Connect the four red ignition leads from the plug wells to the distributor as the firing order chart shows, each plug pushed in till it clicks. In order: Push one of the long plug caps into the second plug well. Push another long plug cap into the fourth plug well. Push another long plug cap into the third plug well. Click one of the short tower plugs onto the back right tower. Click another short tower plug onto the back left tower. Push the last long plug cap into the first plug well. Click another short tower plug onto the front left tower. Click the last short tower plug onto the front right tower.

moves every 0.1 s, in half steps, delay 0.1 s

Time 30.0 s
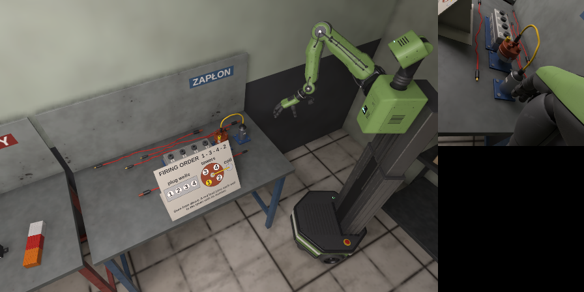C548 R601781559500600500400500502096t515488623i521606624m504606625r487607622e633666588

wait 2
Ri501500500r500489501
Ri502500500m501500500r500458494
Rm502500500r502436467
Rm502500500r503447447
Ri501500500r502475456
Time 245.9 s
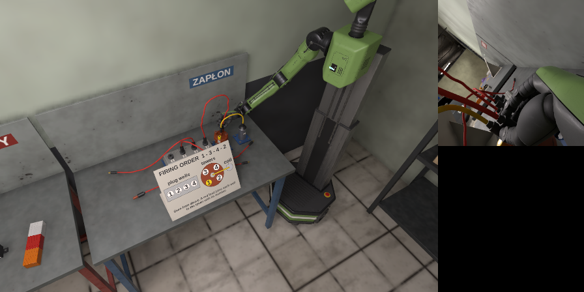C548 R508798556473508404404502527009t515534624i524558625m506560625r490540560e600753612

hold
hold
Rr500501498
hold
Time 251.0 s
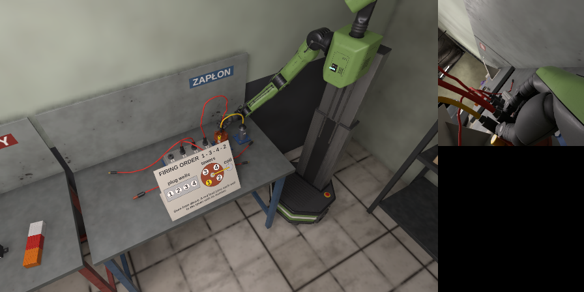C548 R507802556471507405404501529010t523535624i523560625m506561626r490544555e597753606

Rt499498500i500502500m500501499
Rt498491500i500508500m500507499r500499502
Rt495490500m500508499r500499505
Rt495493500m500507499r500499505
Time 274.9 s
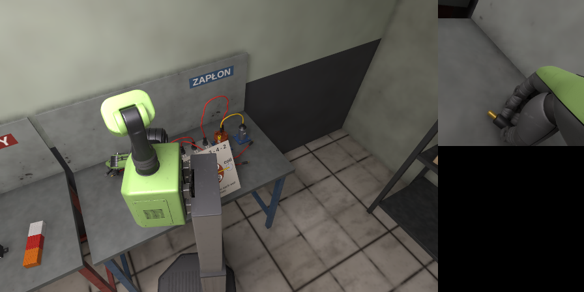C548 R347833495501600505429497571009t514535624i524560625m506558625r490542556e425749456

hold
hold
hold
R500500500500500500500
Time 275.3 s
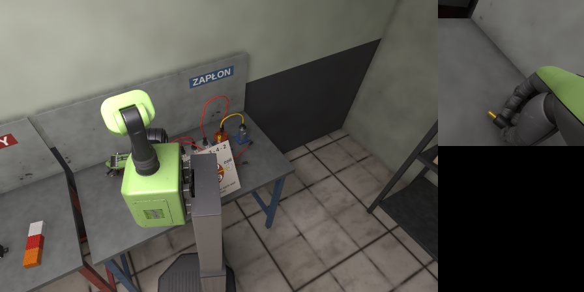C548 R347833495501600505429497571009t514535624i524560625m506558625r490542556e425749456

hold
hold
hold
R500500500
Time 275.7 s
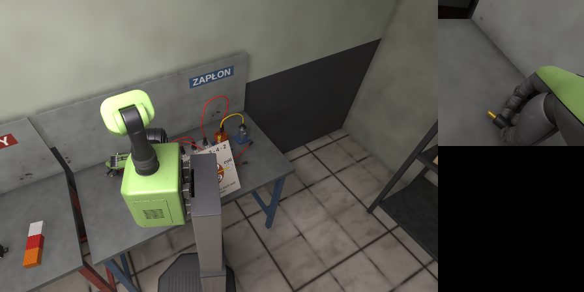C548 R347833495501600505429497571009t514535624i524560625m506558625r490542556e426749456

hold
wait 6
Rt501513496i498493498m500493497r500501500
Rt501506499i499497499m500497499
Rt500499500i500501500m500501500r500499500
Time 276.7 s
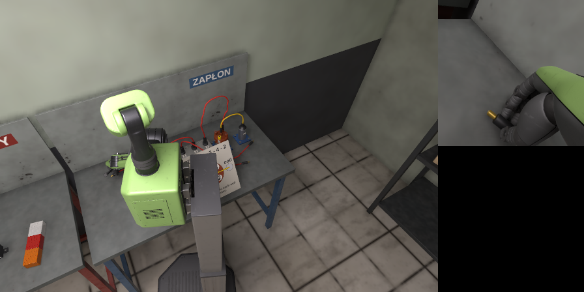C548 R347833495501600505429497571009t514534625i524560625m506558625r490543556e426749456

R500500500t500498500i501502500m500502500r500499500
Rt500497500i500503500m500503500
Rt500496500i500504500m500504500
Rt501492500i500508500m500508500r500499504
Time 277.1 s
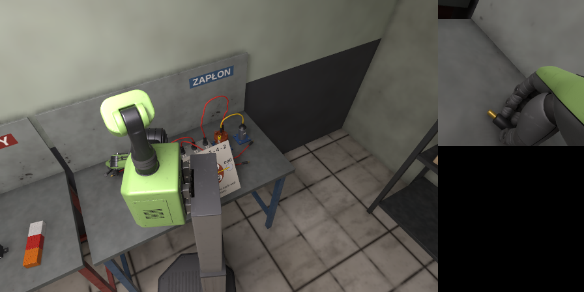C548 R347833495501600505429497571015t514531625i524563626m506560625r490542556e426749456

Ri500506500r500499505
Rt501496500r500498506
Ri499500500r500499506
Ri500499500r500500505
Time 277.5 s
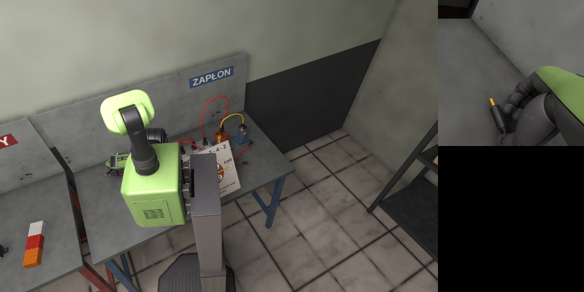C548 R347833495501600505429497571028t515525625i524569626m506568625r490540561e426749456

hold
Rr500500502
hold
hold
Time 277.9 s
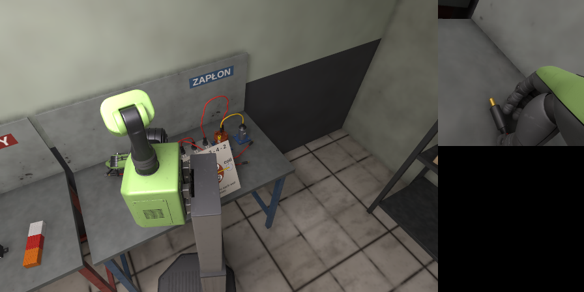C548 R347833495501600505429497571028t515525625i524568626m506568625r490540566e426749456

R498500499501496498500t500498500i500503500m501503501
R496500498504492497500
R493502496504488497500m500503500
R491502495505486498500
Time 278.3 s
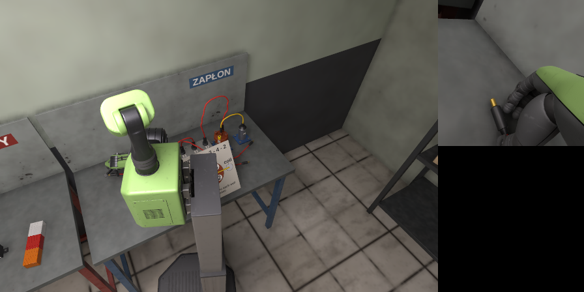C548 R347833495502600508426497567033t515523625i524571626m506570626r490540566e425749455

R491500495506486497500
R491500495506486497500
R491502495505488498500
R494502494504490497500
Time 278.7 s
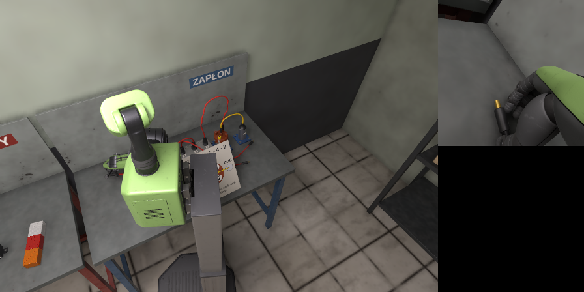C548 R345833494503599512420496559033t515523625i524571626m506571625r490540566e424749455

R497500496504492497500
R500500500504492497500
R499500502505490498500t501500499
R499500502505490498500t500501499
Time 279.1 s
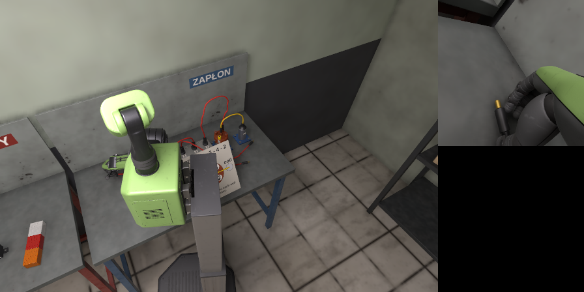C548 R344833494504599515416495554034t515522625i524571626m506571625r490540566e423749454

R499500502505488498500
R500500500506488497500
R500500500506488497500
R500500500507488499500
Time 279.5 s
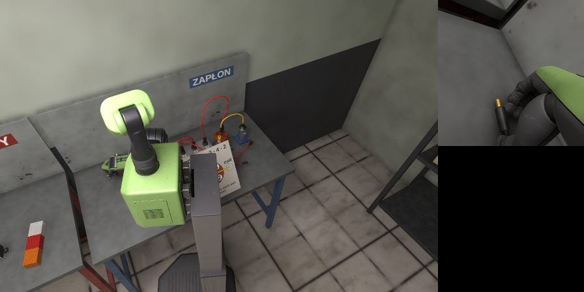C548 R344833494505598521411495545033t515523624i524571626m506571625r490540566e424749454

R500500500507488499500
R500500500507488499500t500500501
R500500500507488499500
R500500500508488498500
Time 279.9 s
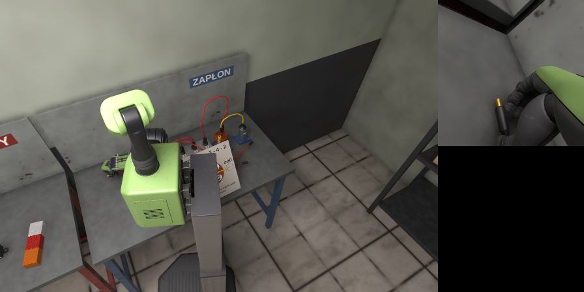C548 R344833495503597525407493537033t515523624i524571626m506571625r490540566e424749455

R500502500508488498500
R500502500507488499500t499499500
R500502500507488499500
R499502502507488499500
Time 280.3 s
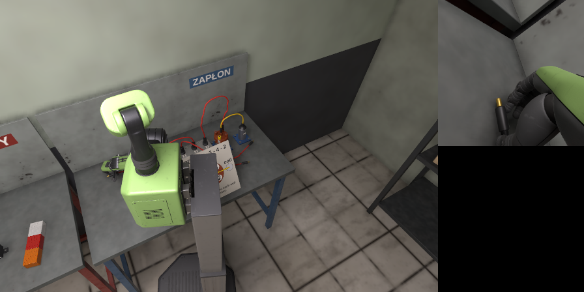C548 R344833495502595531404493528033t515523625i524571626m506571625r490540566e425749455

R499502502507488499500
R502502501507488499500t500500499
R502500501506488501500
R499500502506488501500
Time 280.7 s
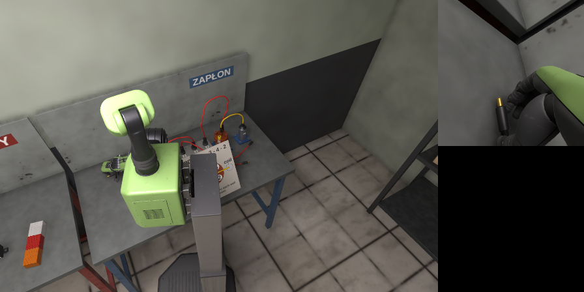C548 R344833495499593536402492518033t515523624i524571626m506571625r490540566e426749455

R497500501507488499500
R498500499507488499500
R500500500506488501500t500500501
R500500500506488501500
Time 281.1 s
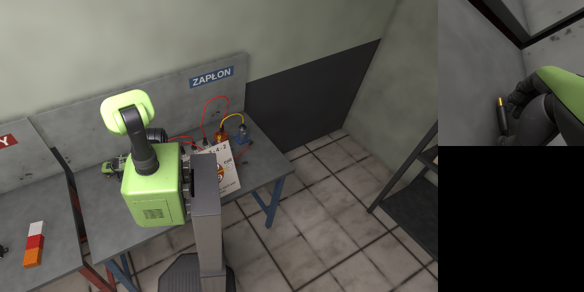C548 R343833495496591541401491509034t515522624i524571626m506571625r490540566e426749455

R500500500506492501500
R500500500504494500500
Rt500501500
hold
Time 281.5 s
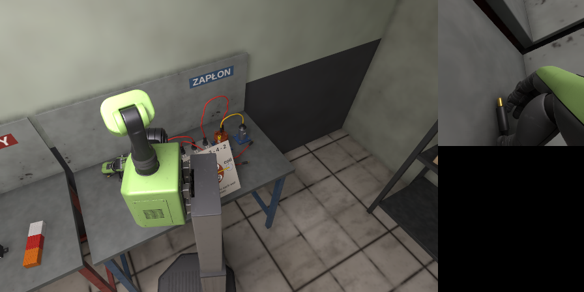C548 R343833496493590544400491503034t515522625i524571626m506571625r490540566e427750455

hold
R501502498504494500500t500499500i500501500m500502500
R501502498509488500500t500498500
R500502500510486499500
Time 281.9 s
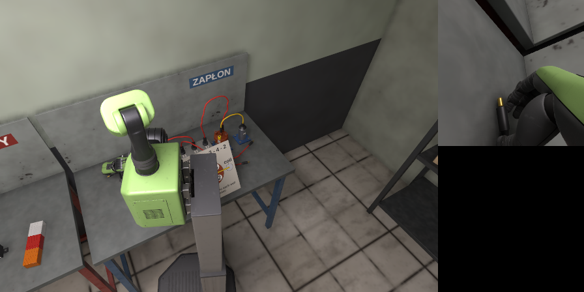C548 R343833495491589546400491499034t515523625i524572626m506572625r490540566e427750455

R502502501510486499500t500496500i500502500m500502500
R503500499509488500500
R504500497506490501500t501495499i500504500m500503500
R502500496506492501500t501495499
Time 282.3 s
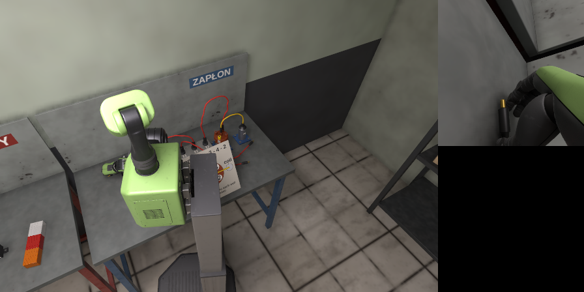C548 R343833496487585551401492489040t515519625i524574626m506574625r490540566e428750455

R502500496506492501500t501495499i500504500m500503500
R504500497506492501500t500498500
R504502497505492498500t499498501i500503500m500503500
R503500499504494500500t499499501
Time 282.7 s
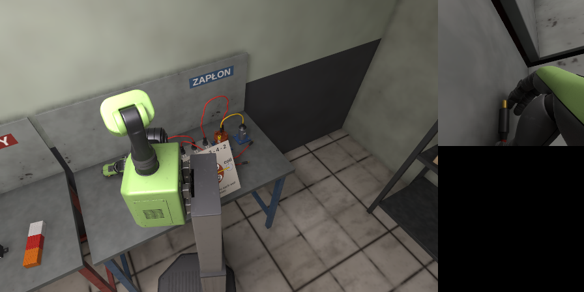C548 R344833495484583554402492482048t516515624i524578626m506577625r490540566e430750455

R503500499504494500500t499498501i500503500m500504500
R503500499504494500500t500498500
R503500499504494500500
hold
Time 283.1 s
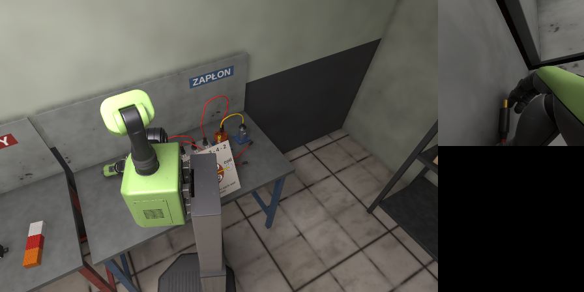C548 R344833495481581556403493478053t515513625i524581626m506581625r490540566e430750455

hold
hold
hold
R498500504
